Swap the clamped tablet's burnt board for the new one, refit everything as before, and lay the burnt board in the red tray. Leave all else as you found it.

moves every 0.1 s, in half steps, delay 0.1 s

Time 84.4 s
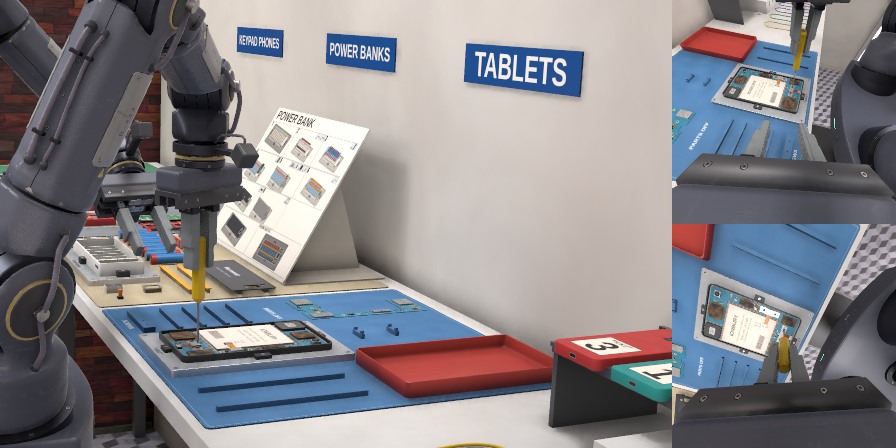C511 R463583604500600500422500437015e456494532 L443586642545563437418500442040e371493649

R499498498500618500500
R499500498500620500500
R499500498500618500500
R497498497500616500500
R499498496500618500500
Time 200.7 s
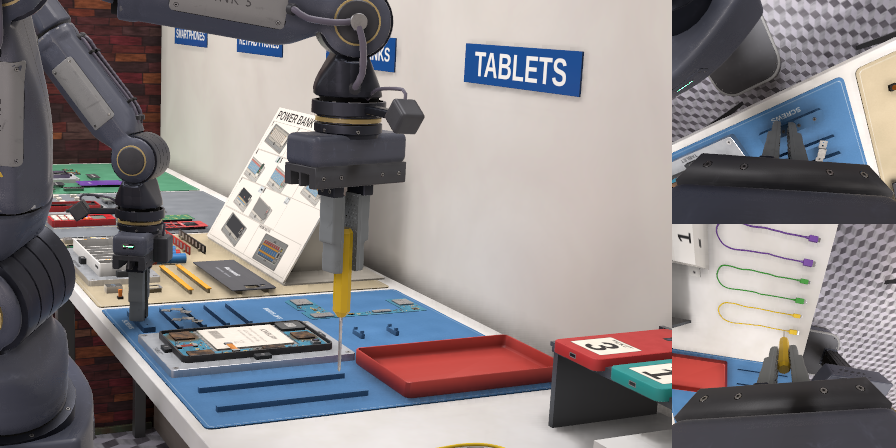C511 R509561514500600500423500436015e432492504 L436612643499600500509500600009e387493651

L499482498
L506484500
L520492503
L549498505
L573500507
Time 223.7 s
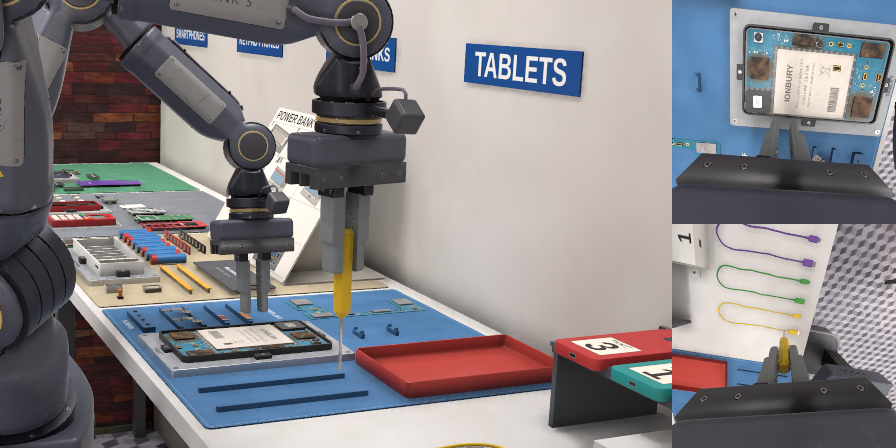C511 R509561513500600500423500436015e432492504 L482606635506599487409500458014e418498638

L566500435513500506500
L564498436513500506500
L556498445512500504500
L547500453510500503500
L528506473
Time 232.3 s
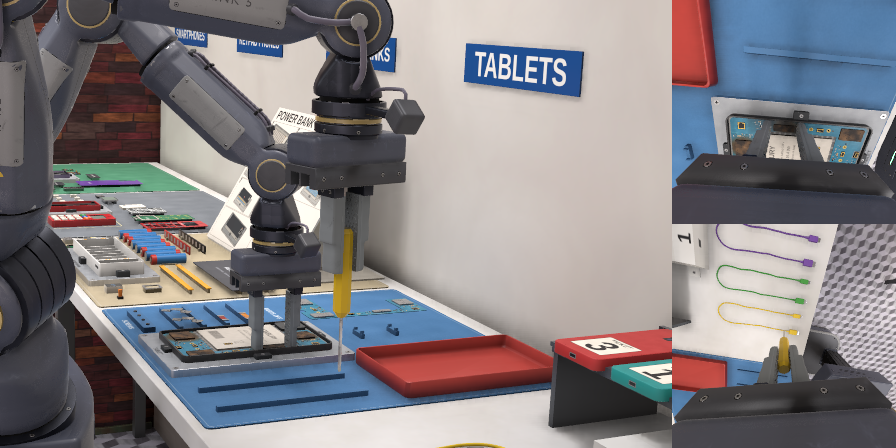C511 R509561513500600500423500436015e432492504 L488610609500600500409500458036e428501618

hold
hold
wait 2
L498494501
L498490501
L496486501
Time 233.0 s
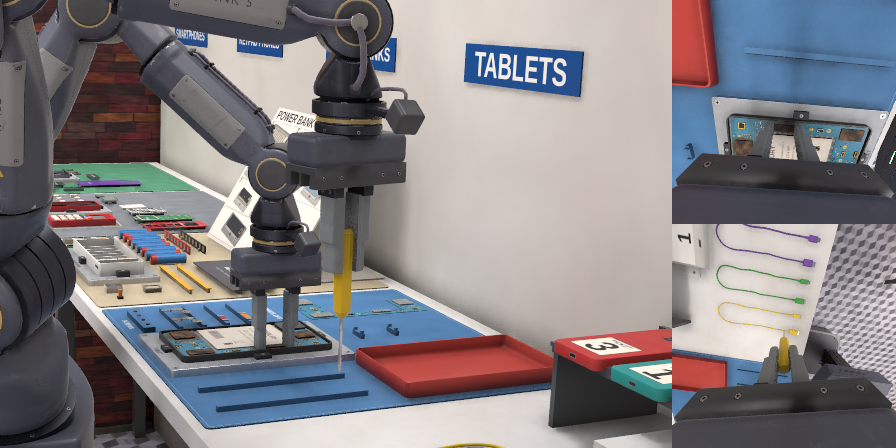C511 R509561513500600500423500436015e432492504 L488609609501600500409500458029e427501618

L497484499
L501476491
L507470478
L516478451
L526492426
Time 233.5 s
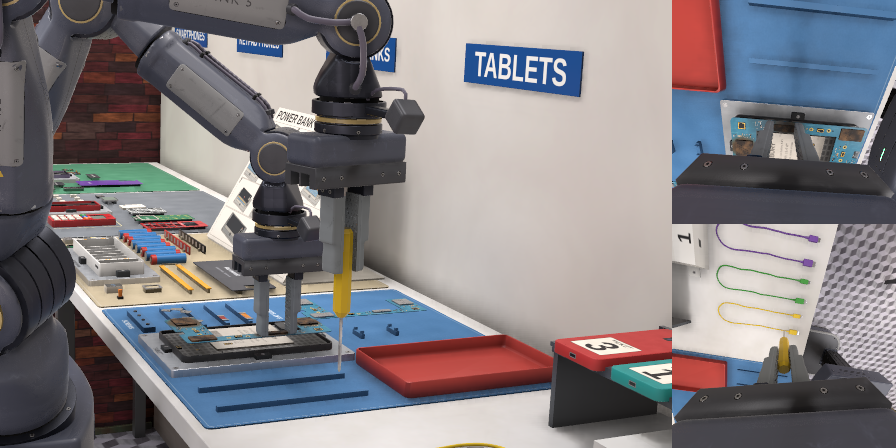C511 R509561513500600500423500436015e432492504 L490604603500600500409500458029e426500615

L533498409
L532498403
L533498405
L532500407
L526508420
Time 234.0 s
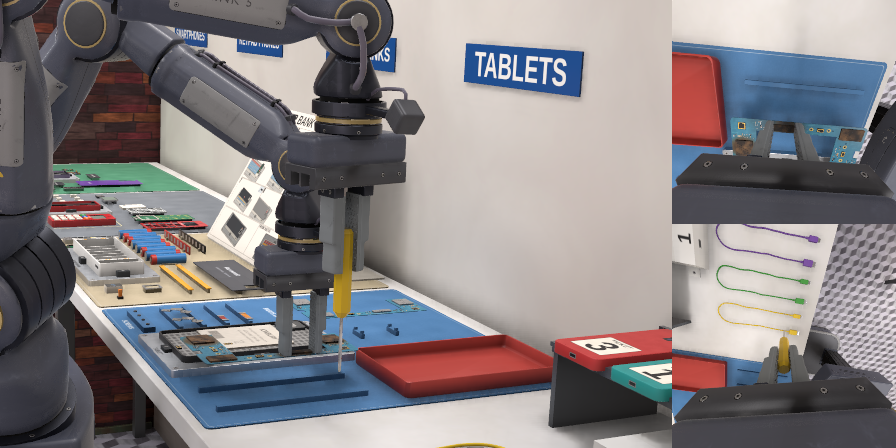C511 R509561513500600500423500436015e432492504 L499604577500600500409500458029e433508600

L520516439
L511530466e524528483
L504538488
L498530501
L498514501
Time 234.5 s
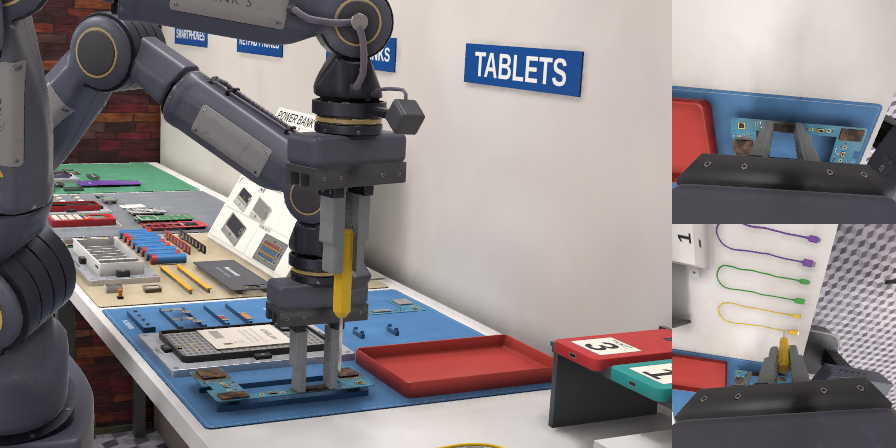C511 R509561513500600500423500436015e432492504 L502611569500600500409500458029e438515595

L496504501
hold
hold
L498498501
hold
hold
L498498501500500500510
L498498501500500500507
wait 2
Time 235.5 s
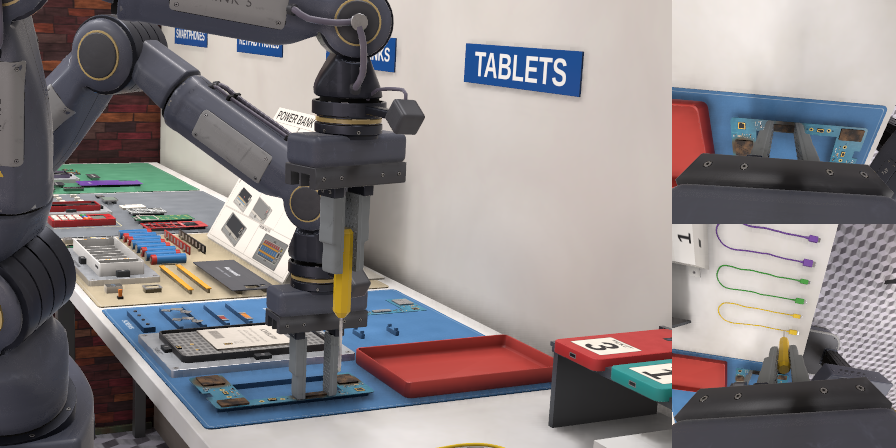C511 R509561513500600500423500436015e432492504 L502612569500600500409500458032e439515595

hold
hold
hold
hold
L498490501
L496478501
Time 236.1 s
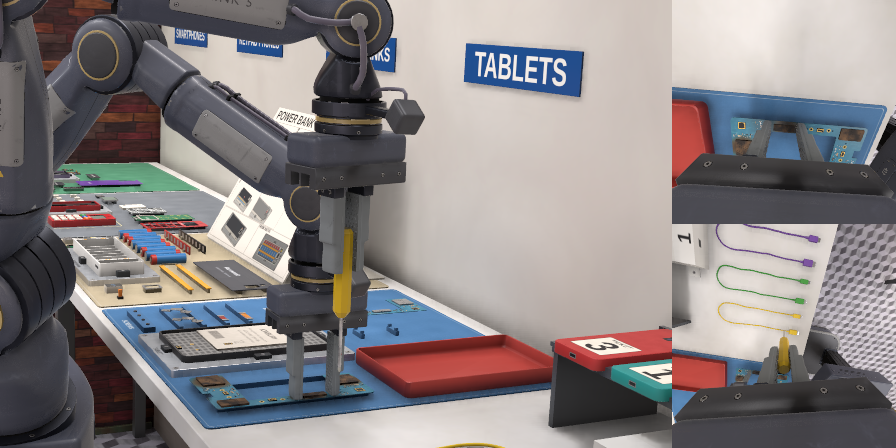C511 R509561513500600500423500436015e432492504 L502611569500600500409500458036e438515595

L497470503
L500470511
L506474538
L512482568
L515490588
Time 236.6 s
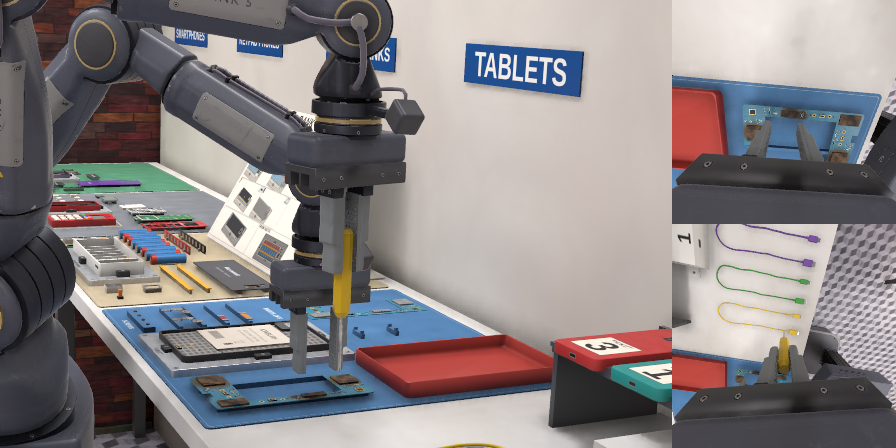C511 R509561513500600500423500436015e432492504 L504605577500600500409500458036e437512600

L517496598
L520498606
L518500606
L517498604
L519498604
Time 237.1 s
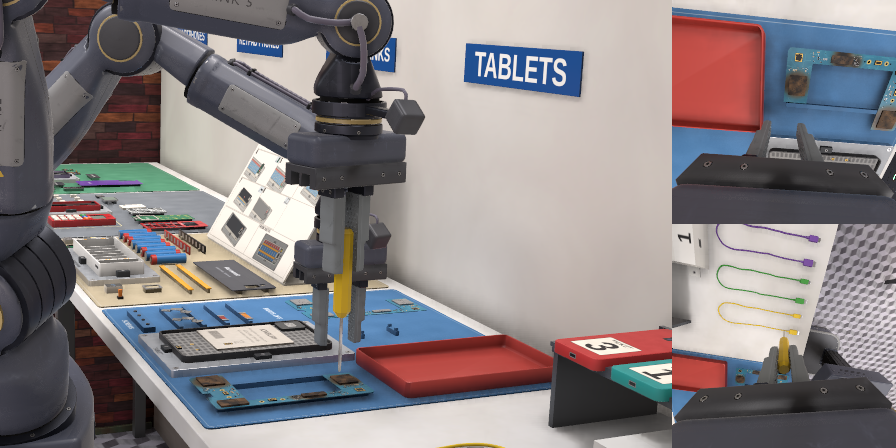C511 R509561513500600500423500436015e432492504 L510604605500600500409500458036e440511615

L519498604
L519498604
L518498606
L520500606
L519500604
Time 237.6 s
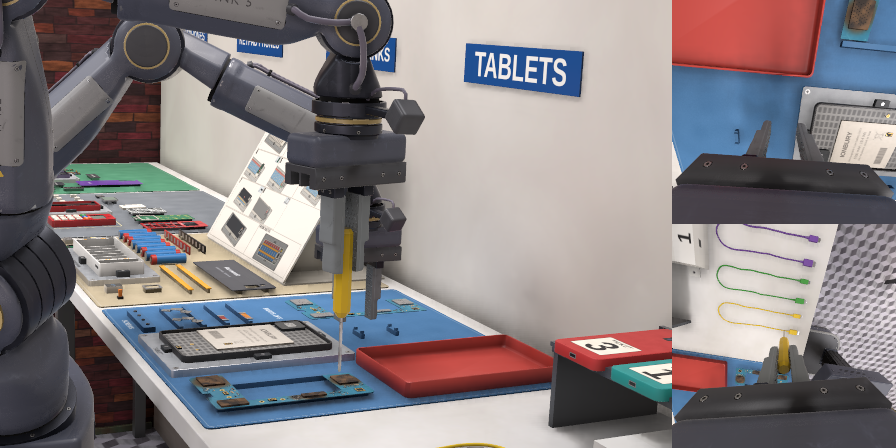C511 R509561513500600500423500436015e432492504 L516605633500600500409500458036e443515628

L519498604
L519498604
L517500604
L517500604
L518502600
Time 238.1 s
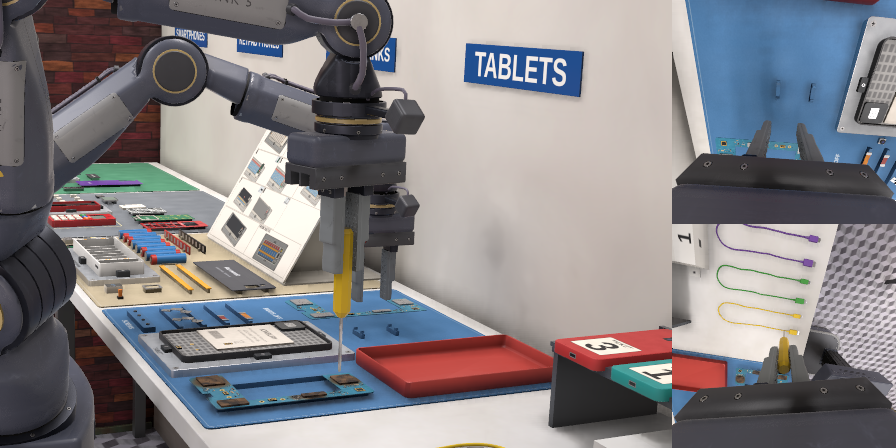C511 R509561513500600500423500436015e432492504 L521605662500600500409500458036e448525642

L514512578
L510526556
L504530528
L499528509
L498514501
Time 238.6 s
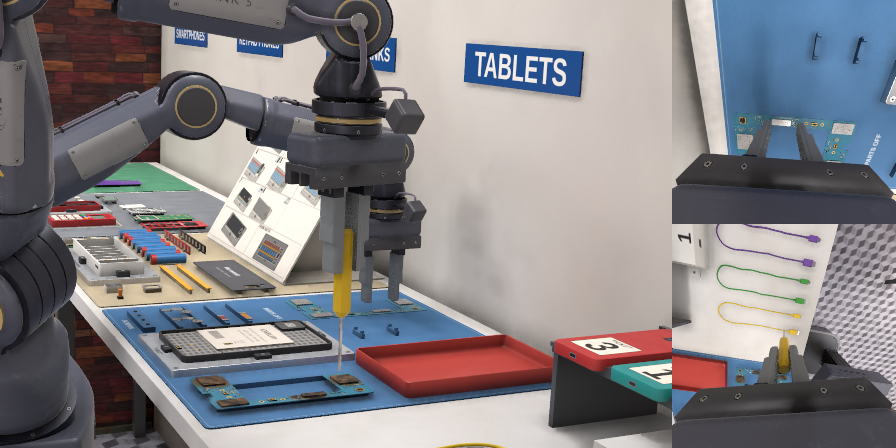C511 R509561514500600500423500436015e432492504 L524611675500600500409500458036e452534649

hold
L498498501
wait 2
L502504499
L504510500
L503510501
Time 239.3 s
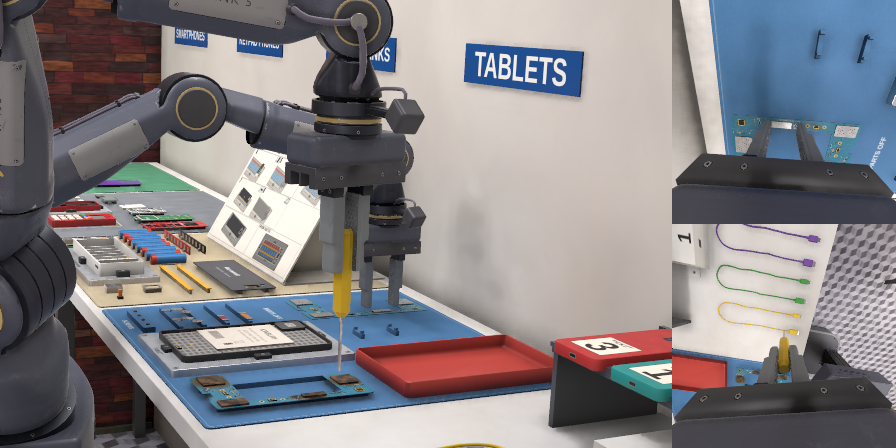C511 R509561513500600500423500436015e432492504 L525612675500600500409500458036e453536649

L501506502
L498502501
hold
hold
hold
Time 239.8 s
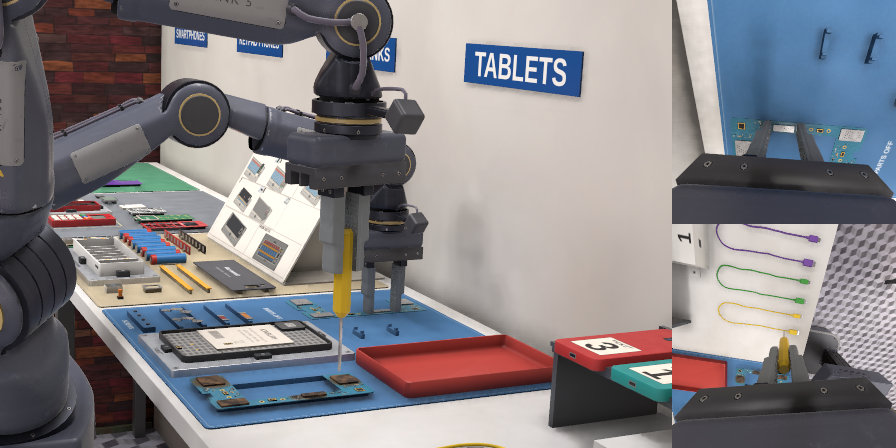C511 R509561513500600500423500436015e432492504 L525614675500600500409500458036e453537649

L498498501500500500464
hold
L498500501
hold
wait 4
L498494501
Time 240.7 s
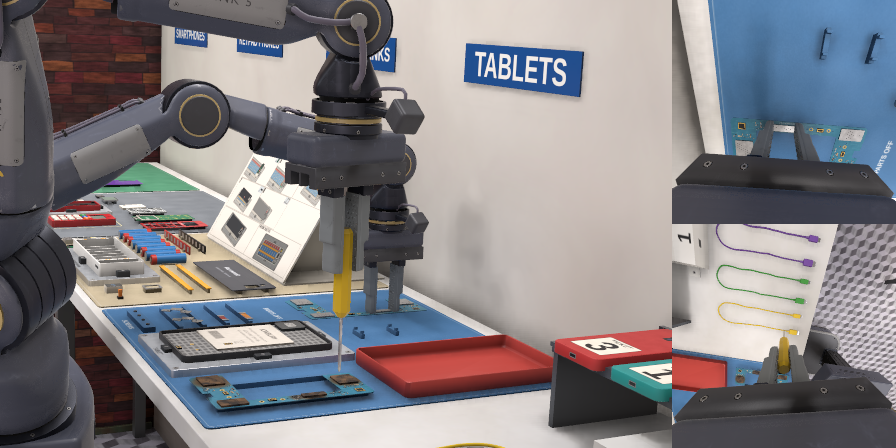C511 R509561513500600500423500436015e432492504 L525614675500600500409500458029e453537649

L497484499
L495462498
L490446491
L479454465
L465476438
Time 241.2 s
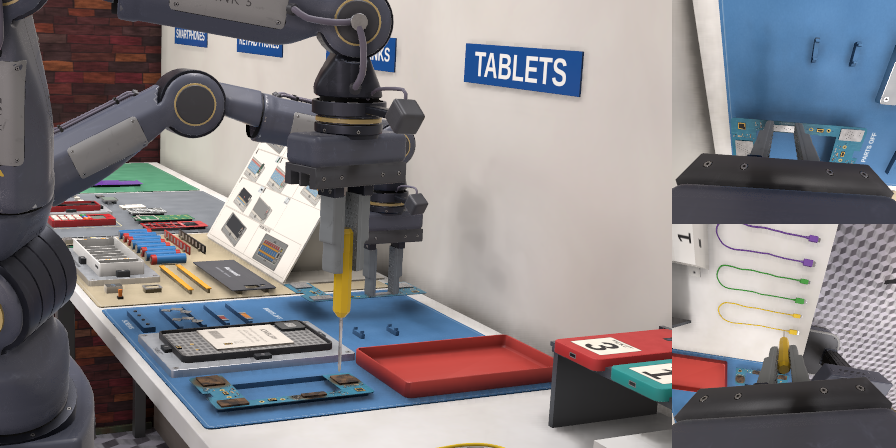C511 R509561514500600500423500436015e432492504 L523605672500600500409500458029e450530647

L453490419
L448496411
L446498407
L446498407
L445498409
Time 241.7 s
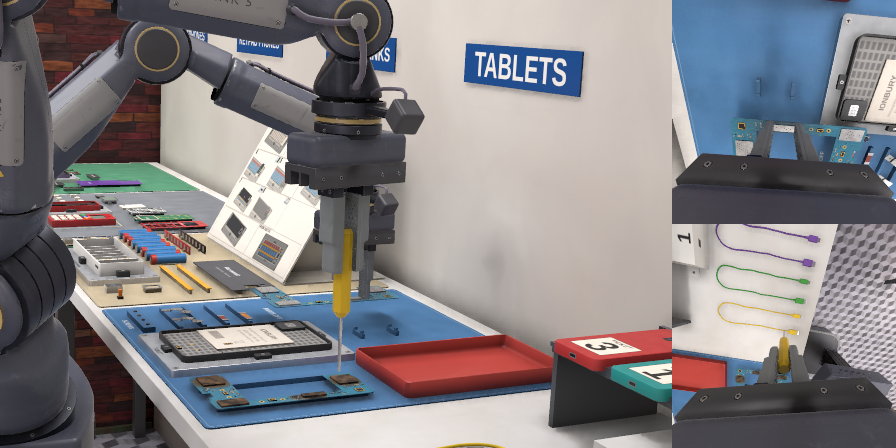C511 R509561513500600500423500436015e432492504 L510604648501600500409501458029e440512635

L445498409
L445498407e467466468
L448498411
L447500409
L448500411
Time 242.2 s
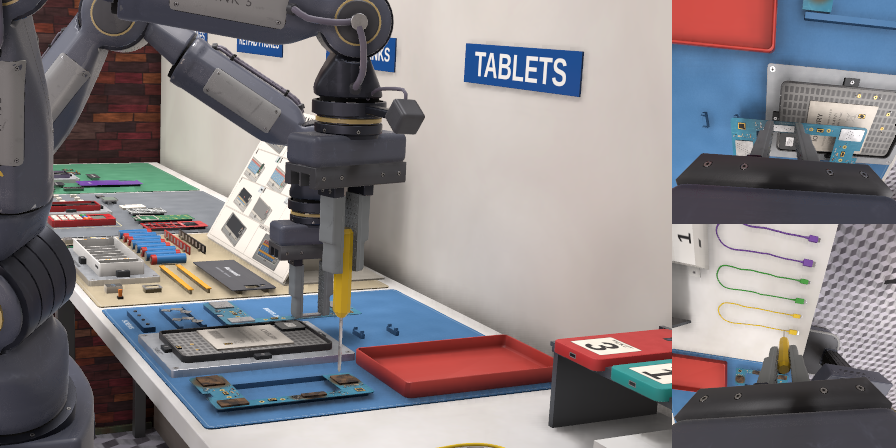C511 R509561513500600500423500436015e432492504 L496604623501600500409501458029e430502625

L453502419
L462506437
L477516461
L491522486
L497516497
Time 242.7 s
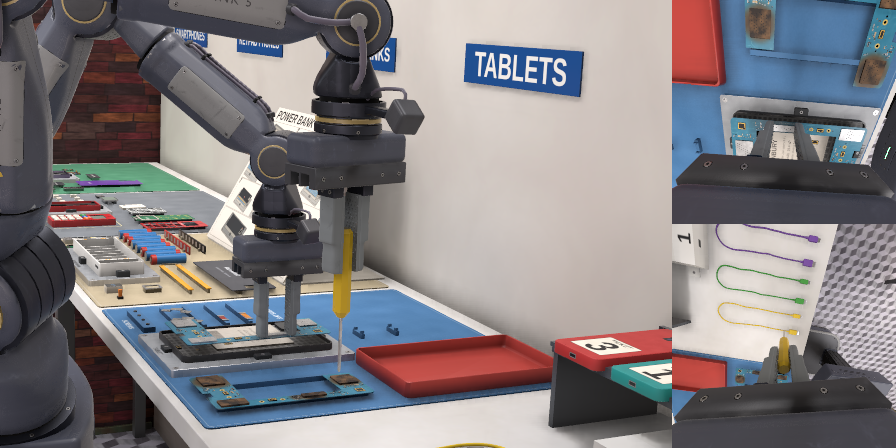C511 R509561513500600500423500436015e432492504 L488607609500600500409500458029e427500619

hold
L496500501500498500500
hold
hold
hold
L498500501500502500500
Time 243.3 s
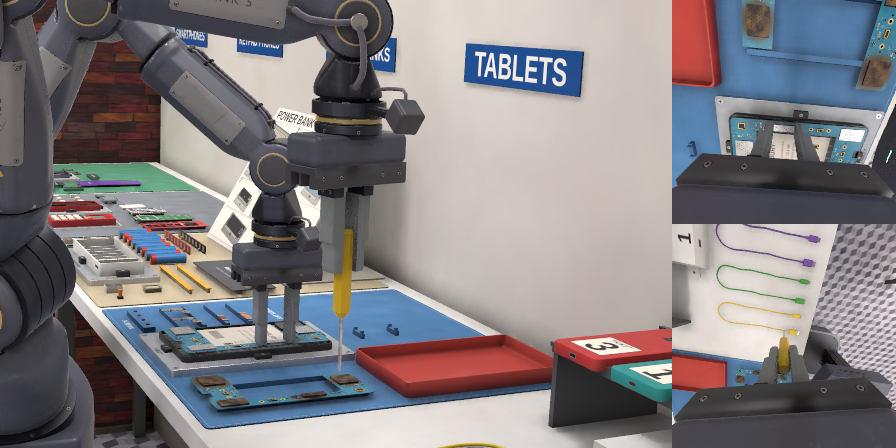C511 R509561513500600500423500436015e432492504 L488608608500600500410500457029e427501618

L497502503
L497504503500502500500
L496506501
L498504501
L498504501
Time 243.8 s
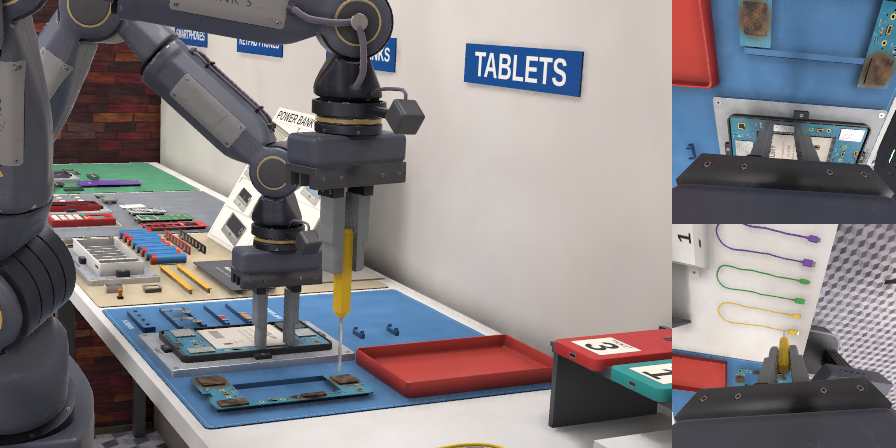C511 R509561513500600500423500436015e432492504 L488610609500600500409500458029e428501618

hold
hold
hold
L498498501499500498510
L498498501499500498507
hold
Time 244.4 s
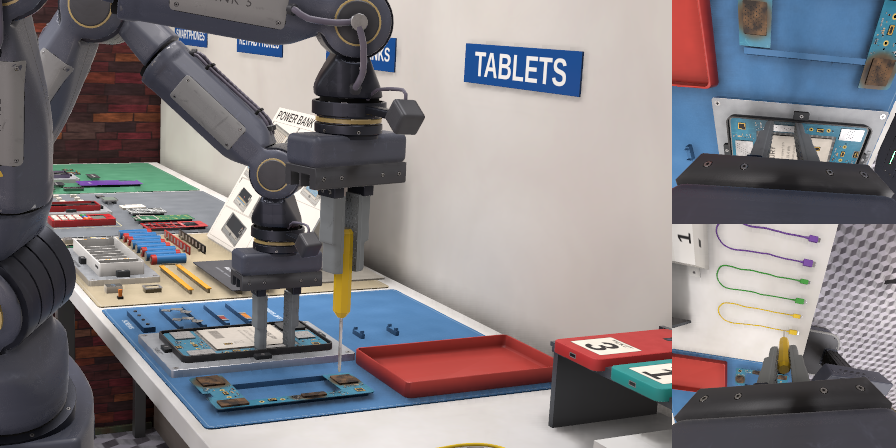C511 R509561513500600500423500436015e432492504 L488610609500600500409500458029e428501618

hold
hold
hold
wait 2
L498490501
L497480503
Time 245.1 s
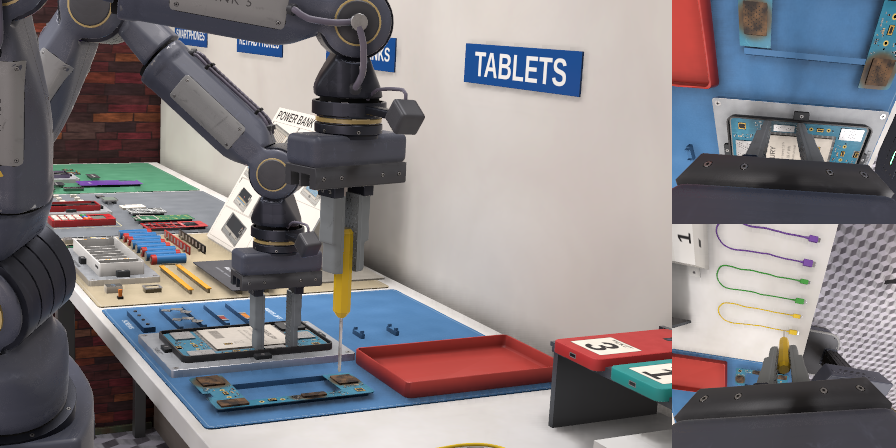C511 R509561513500600500423500436015e432492504 L488609609500600500409500458036e428501619

L495480508
L491486516
L481494541
L473498565
L467498583
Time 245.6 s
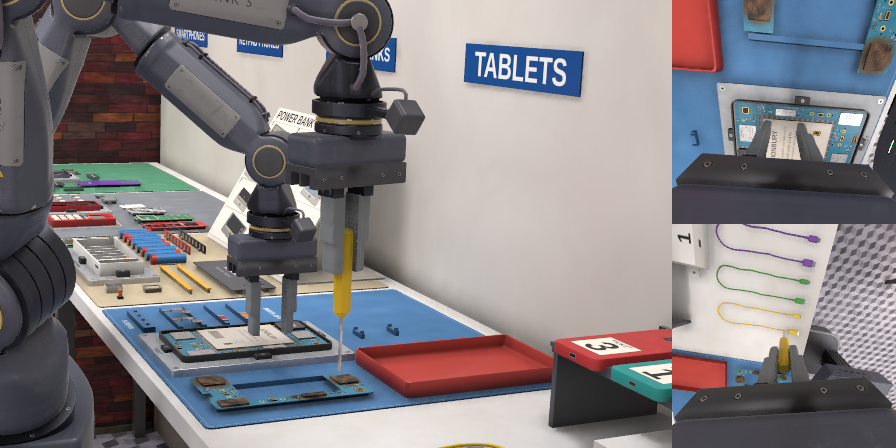C511 R509561513500600500423500436015e432492504 L485606617500600500409500458036e423498624

L463498590501500502500
L461498591
L463500586
L468510574
L477518553
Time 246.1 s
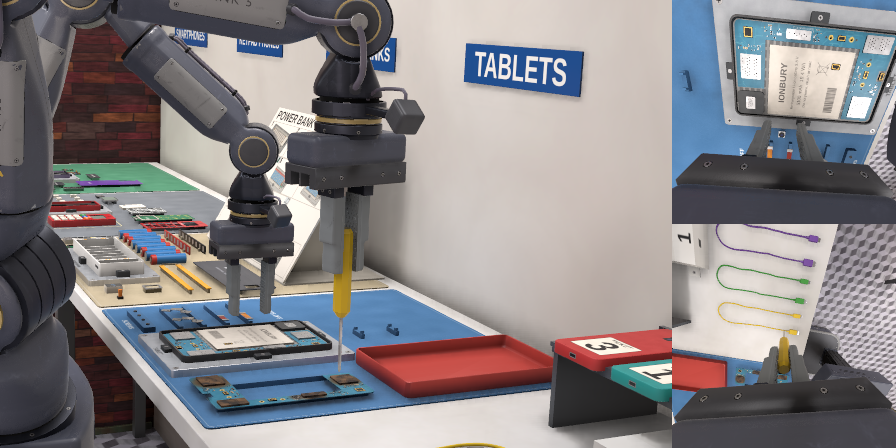C511 R509561513500600500423500436015e432492504 L475607640500600500409500458036e417496635

L487522528
L495524510
L498514501
L497504499
hold
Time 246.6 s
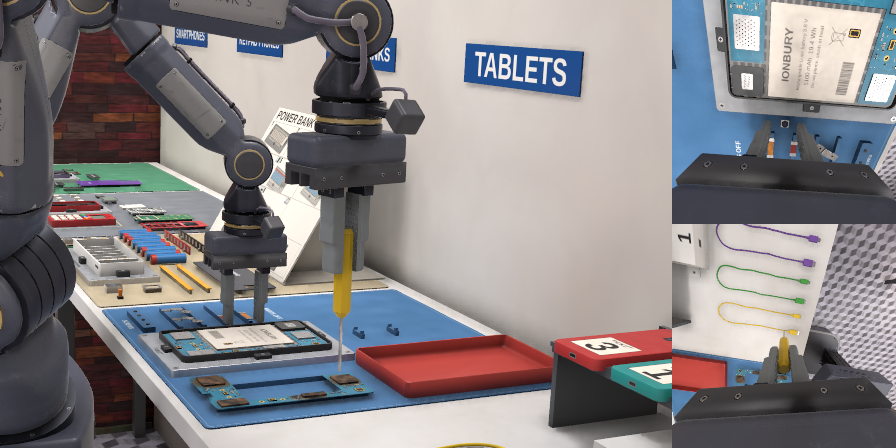C511 R509561513500600500423500436015e432492504 L474612644500600500409500458036e419498637

hold
hold
L498504501500500500479
L498508501
L498510501
L498506501499500498500
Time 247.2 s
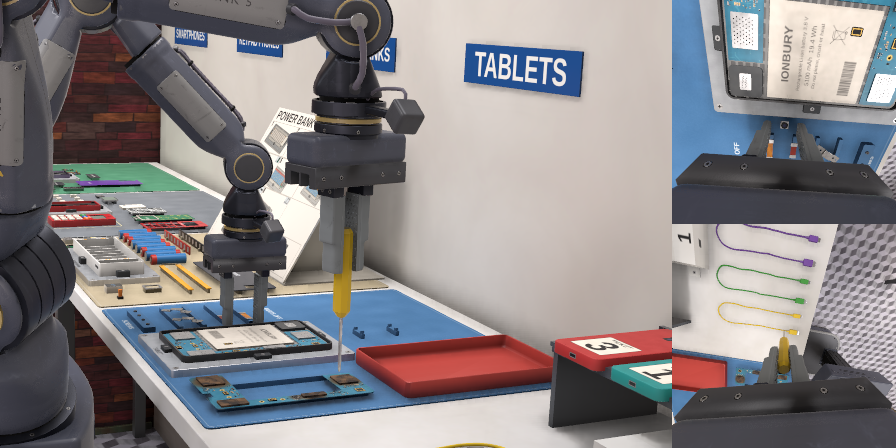C511 R509561513500600500423500436015e432492504 L474614644499600500409499458026e420498637

L498502501
hold
hold
L498498501500500500485
hold
L497500499
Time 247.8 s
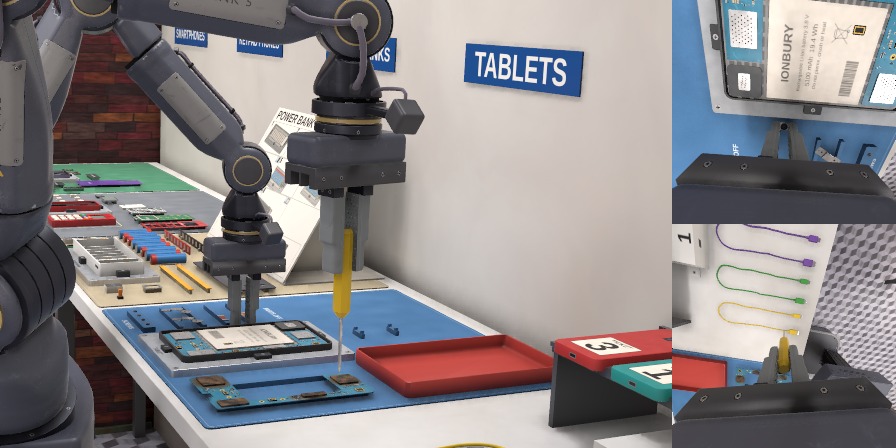C511 R509561513500600500423500436015e432492504 L474614644500600500409500458011e420498637

hold
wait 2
L496492501
L498482501
L502464495
L510454488
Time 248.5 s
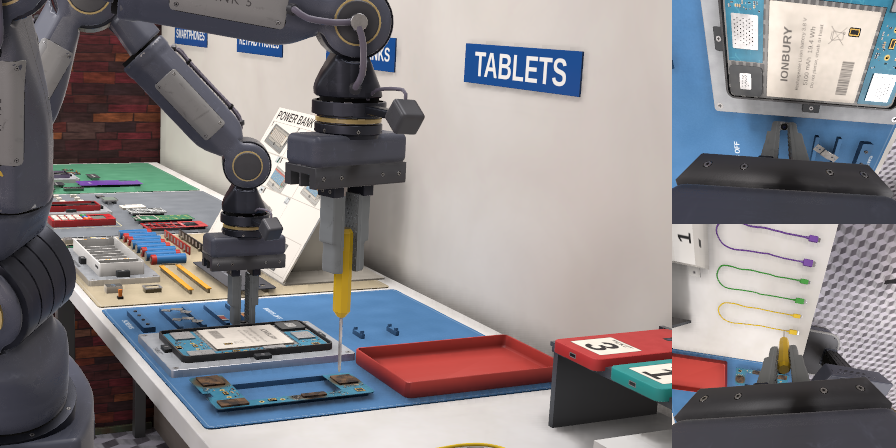C511 R509561514500600500423500436015e432492504 L474610644500600500409500458011e418497636

L528468471
L545486454
L557496441
L563498434
L566500431e548526467
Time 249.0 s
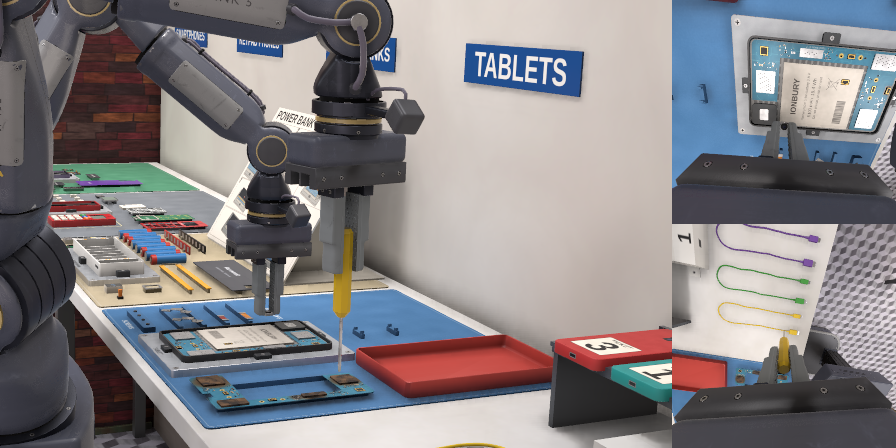C511 R509561513500600500423500436015e432492504 L487606631500600500409500458011e425499629

L563500434e546528468
L553500446e538526471
L542502457e532522476
L524510474
L508516488
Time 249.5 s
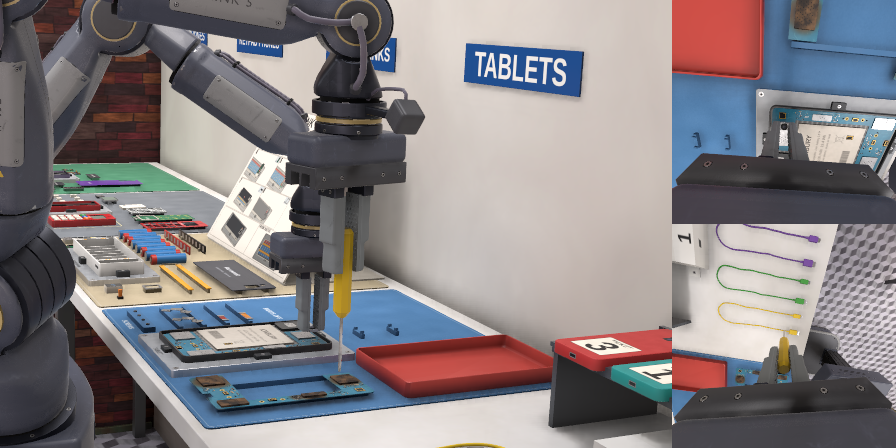C511 R509561513500600500423500436015e432492504 L500607617500600500409500458011e434506622

L499512498
hold
hold
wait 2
L499502503500498500500
L499504503
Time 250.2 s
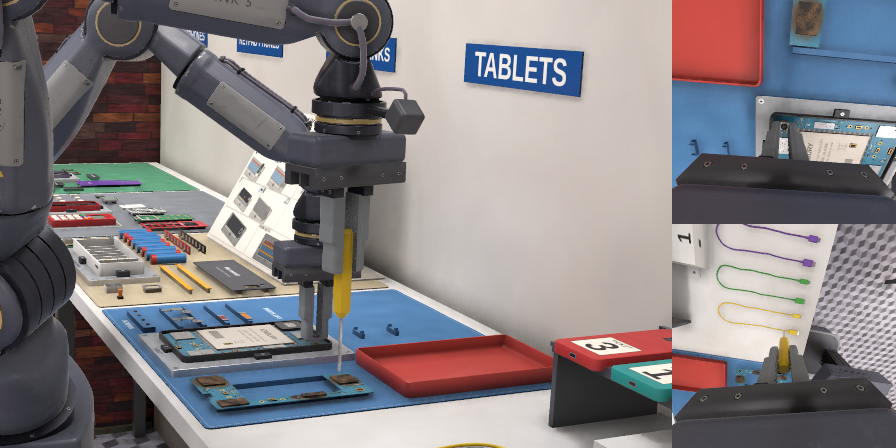C511 R509561513500600500423500436015e432492504 L501609616500600500409500458011e435507621

L499506503
L498506501
L498506501
L498508501
L498510501
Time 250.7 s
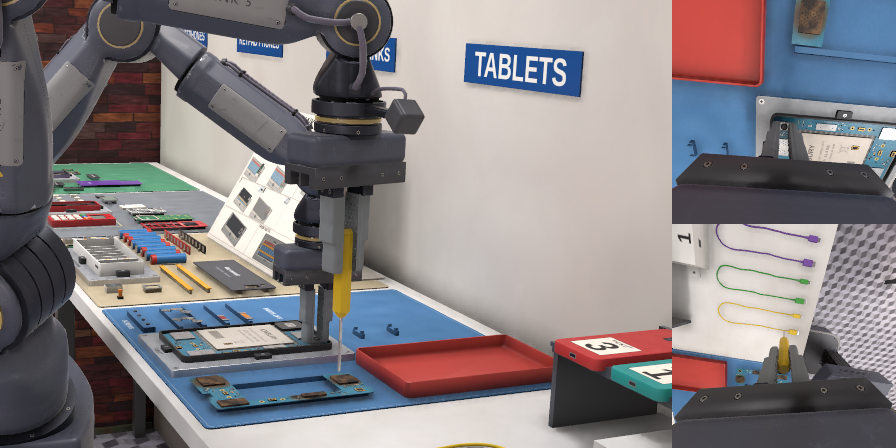C511 R509561513500600500423500436015e432492504 L501610617500600500410500457011e436507621

L496512501
hold
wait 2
L499506503
L499500503
L499498503
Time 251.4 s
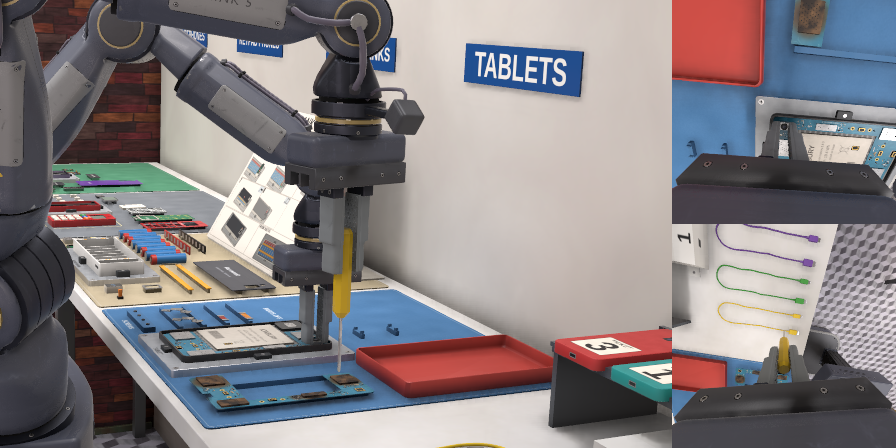C511 R509562513500600500423500436015e432492504 L501610617500600500410499457011e436507622

L499496503
hold
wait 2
L498496501502500499510
L499496503502500499504
hold
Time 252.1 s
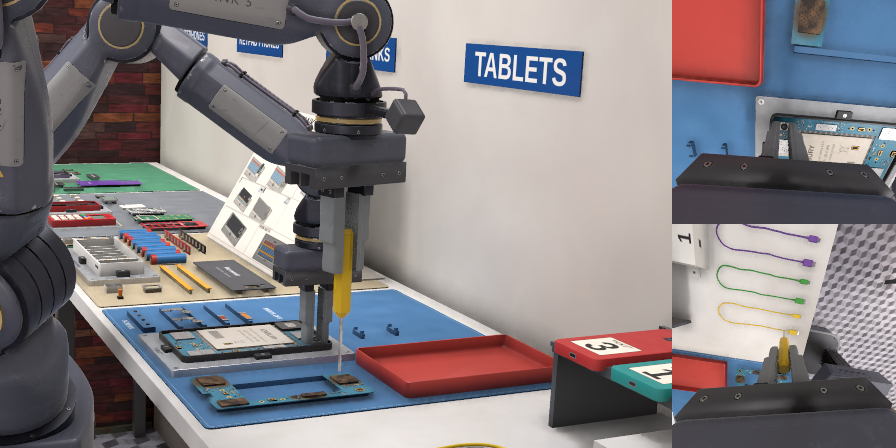C511 R509561513500600500423500436015e432492504 L501610617500600500410500457011e436507621

L499496503499500498500
hold
hold
hold
hold
L498488501
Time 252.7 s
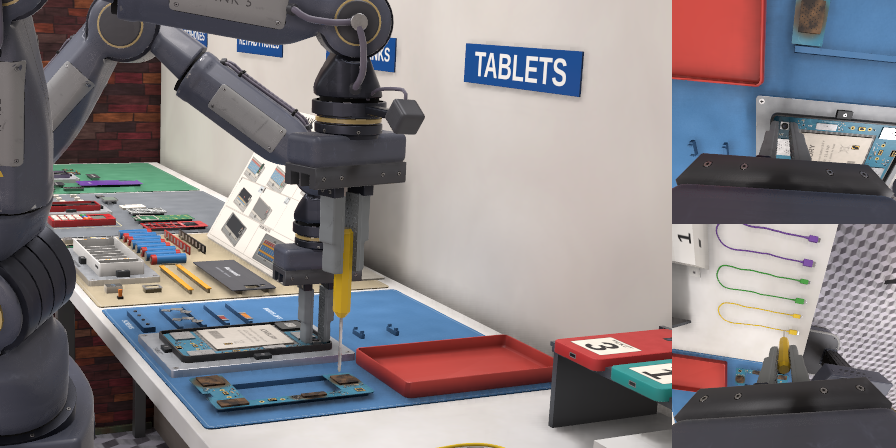C511 R509561513500600500423500436015e432492504 L501610617500600500410500457015e436507621

L496480501
L493482505
L485490512497500499500
L468496529493500498500
L449498547490500495500
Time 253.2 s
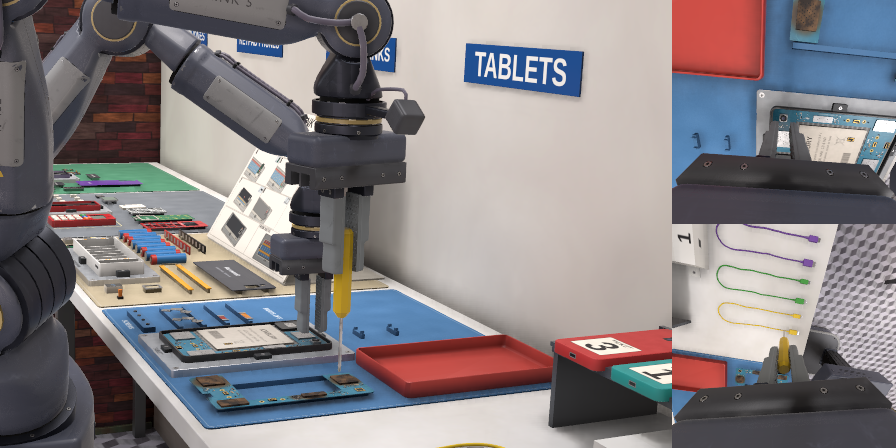C511 R509562513500600500423500436015e432492504 L496606621501600497410500457015e432504625

L438498557489500493500
L431498562487500494500
L431500562487500494500
L430500564487500494500
L430498564487500494500
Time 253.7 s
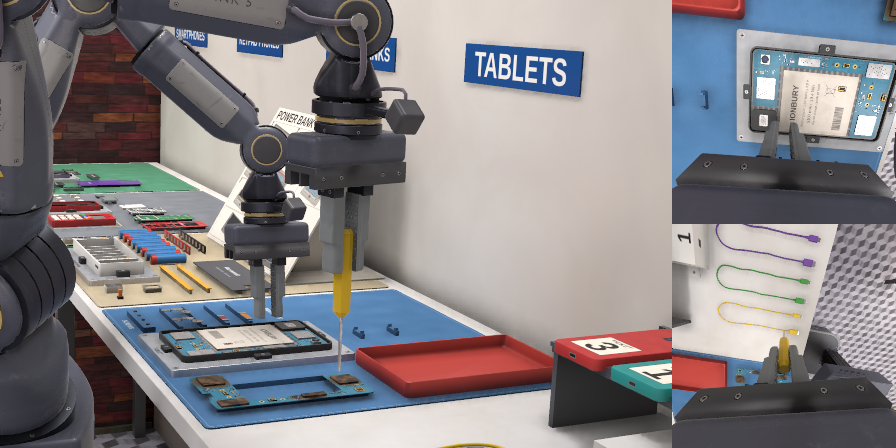C511 R509561513500600500423500436015e432492504 L480606636507599486410500457015e416497641

L434498563487500494500
L445502552490500495500
L453506541492500496500
L472514523495500498500
L489518510
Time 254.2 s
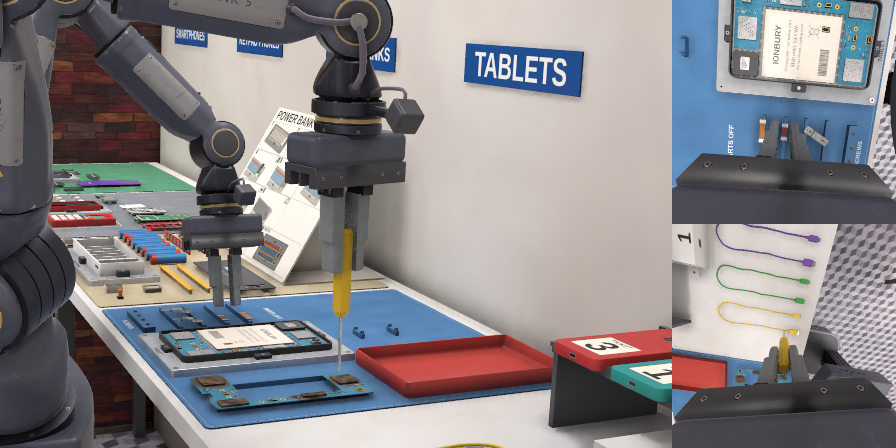C511 R509561514500600500423500436015e432492504 L467608649512597477410501457015e405496651

L496514501
hold
hold
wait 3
L500504500
L500510500498500501500
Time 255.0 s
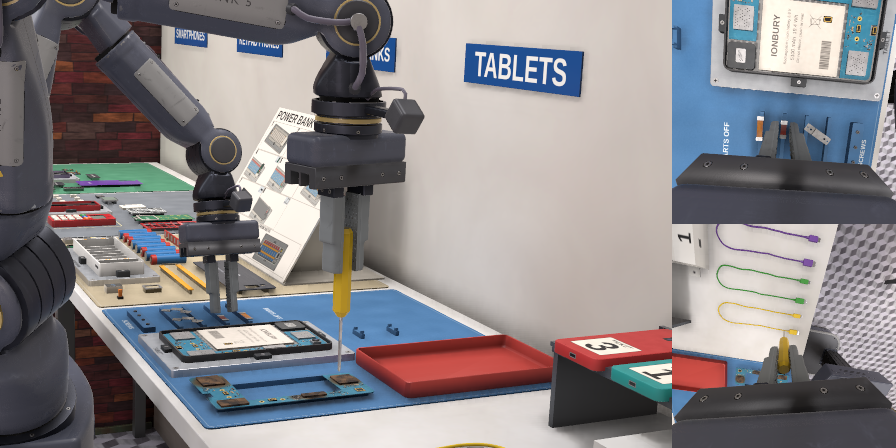C511 R509561514500600500423500436015e432492504 L467610649511597477410500457015e407497651

L498510501
L498506501
hold
hold
hold
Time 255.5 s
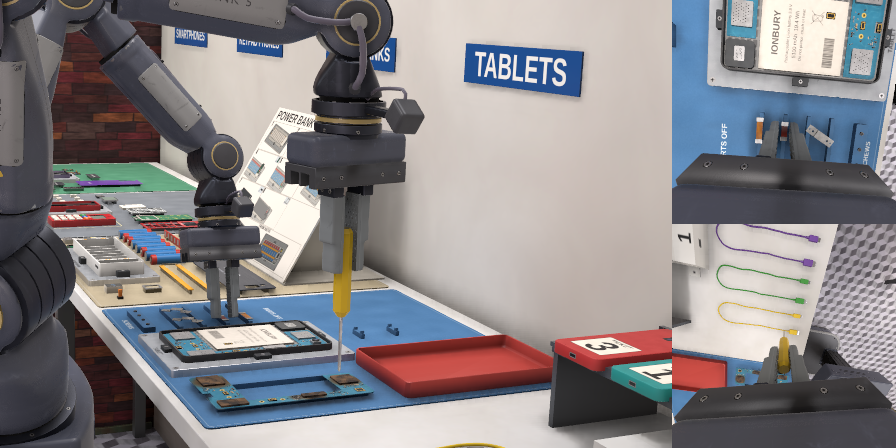C511 R509561514500600500423500436015e432492504 L467612649511597476410500457015e408498652

L497500499500500500485
L496500500
hold
hold
hold
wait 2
